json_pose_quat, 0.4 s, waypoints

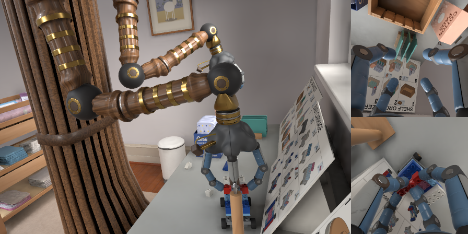R 624 -233 136, 3 1 -100, -21 98 1, 9, tips 0 -15 178, 39 0 178, 0 14 179, -38 0 178. L 499 419 265, 28 14 -95, -88 42 -20, 80, tips 0 50 179, 50 0 179, 0 -50 179, -50 0 179. Camera 752 -835 526, -40 87 -29, 92 38 -13
{"right": {"position": [0.624, -0.233, 0.136], "rotation": [0.015, -0.105, 0.994, 0.005], "gripper": 0.009, "thumb": [0.000, -0.015, 0.178], "index": [0.039, 0.000, 0.178], "middle": [0.000, 0.014, 0.179], "ring": [-0.038, 0.000, 0.178]}, "left": {"position": [0.499, 0.419, 0.265], "rotation": [0.158, -0.537, 0.828, -0.018], "gripper": 0.080, "thumb": [0.000, 0.050, 0.179], "index": [0.050, 0.000, 0.179], "middle": [0.000, -0.050, 0.179], "ring": [-0.050, 0.000, 0.179]}}

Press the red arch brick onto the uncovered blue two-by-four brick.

{"right": {"position": [0.625, -0.243, 0.132], "rotation": [0.001, -0.130, 0.992, 0.002], "gripper": 0.000, "thumb": [0.000, 0.002, 0.168], "index": [0.014, -0.001, 0.167], "middle": [0.000, -0.012, 0.162], "ring": [-0.013, 0.000, 0.167]}, "left": {"position": [0.499, 0.420, 0.266], "rotation": [0.156, -0.536, 0.830, -0.021], "gripper": 0.079, "middle": [0.000, -0.049, 0.179], "ring": [-0.049, 0.000, 0.179]}}
